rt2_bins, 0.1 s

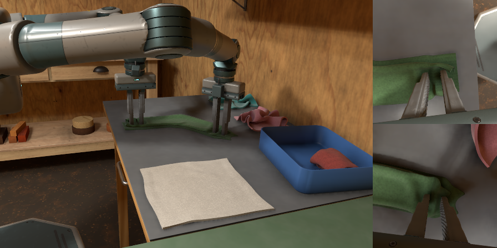R 678 -355 817, 0 0 -100, 44 -90 0, 21. L 463 -160 817, 0 0 -100, -98 20 0, 22. Base. Camera 76 -1135 1203, 48 80 -35, 86 -51 3

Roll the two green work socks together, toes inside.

0 129 127 128 128 128 128 203 127 128 128 128 128 128 201 128 128 128
